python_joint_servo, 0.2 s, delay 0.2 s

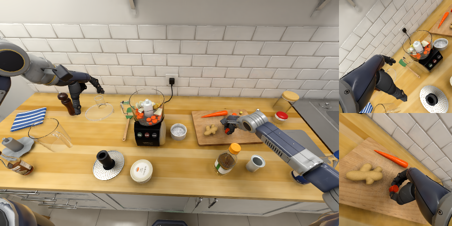R joints 60 61 -91 81 42 -52 33, 579 -304 42, -1 0 -100, 100 -5 -1, 16, tips 16 31 124, 23 62 125, 6 62 125, -10 40 63, -21 40 57. L joints 69 83 -54 104 80 -91 14, 474 300 335, 0 0 -100, -97 26 0, 96, tips 15 12 123, 23 -106 124, 6 -106 125, -10 -40 66, -21 -39 60. Torso joints 693. Base. Head 2 46. Camera 114 3 656, 69 2 -72, 4 -100 0
right.servo_j([1.046, 1.063, -1.589, 1.421, 0.737, -0.915, 0.575])
right.gripper.move(0.016)
right.move_thumb(0.016, 0.031, 0.124)
right.move_index(0.023, 0.062, 0.125)
right.move_middle(0.006, 0.062, 0.125)
right.move_ring(-0.010, 0.040, 0.063)
right.move_little(-0.021, 0.040, 0.057)
left.servo_j([1.196, 1.445, -0.942, 1.810, 1.396, -1.583, 0.251])
left.gripper.move(0.096)
left.move_thumb(0.015, 0.012, 0.123)
left.move_index(0.023, -0.106, 0.124)
left.move_middle(0.006, -0.106, 0.125)
left.move_ring(-0.010, -0.040, 0.066)
left.move_little(-0.021, -0.039, 0.060)
torso.move(0.693)
base.move(0.000, 0.000, 0.000)
head.move(0.035, 0.804)

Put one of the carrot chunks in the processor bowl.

right.servo_j([1.047, 1.130, -1.552, 1.476, 0.795, -0.986, 0.582])
right.gripper.move(0.001)
right.move_thumb(0.016, 0.042, 0.121)
right.move_index(0.022, 0.056, 0.123)
right.move_middle(0.006, 0.055, 0.123)
right.move_ring(-0.010, 0.040, 0.059)
right.move_little(-0.021, 0.040, 0.054)
head.move(0.037, 0.804)
